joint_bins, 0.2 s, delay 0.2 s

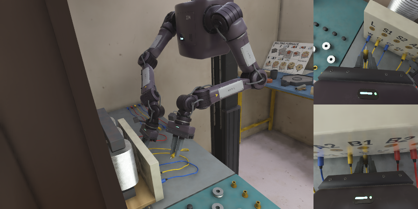R joints 50 -6 -99 54 -35 -51 127, 498 107 883, 50 1 -87, 1 -100 0, 13. L joints -25 11 3 114 5 -63 24, 422 323 966, 46 20 -87, 39 -92 0, 13. Torso joints 942. Base. Camera 728 972 1485, -34 -86 -38, -90 41 -12

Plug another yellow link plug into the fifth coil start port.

128 127 129 125 128 130 126 1 129 128 128 127 128 128 128 0 128 128 128 128
